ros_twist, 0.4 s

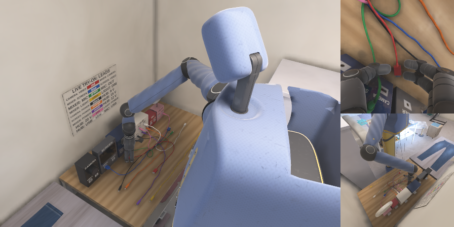R 601 -481 19, 4 0 -100, -35 93 -1, 28, tips 0 -26 158, 15 24 160, -15 25 160. Base. Camera 96 514 1234, 19 -76 -61, -96 -28 4

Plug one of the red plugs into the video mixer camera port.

twist: {linear: {x: 0.000, y: 0.002, z: -0.039}, angular: {x: 0.01, y: -0.01, z: 0.02}}
gripper: {position: 0.028}
thumb: {thumb_x: 0.000, thumb_y: -0.008, thumb_z: 0.004}
index: {index_x: 0.000, index_y: 0.006, index_z: 0.004}
middle: {middle_x: 0.000, middle_y: 0.006, middle_z: 0.004}
cmd_vel: {linear: {x: 0.000, y: 0.000}, angular: {z: 0.000}}
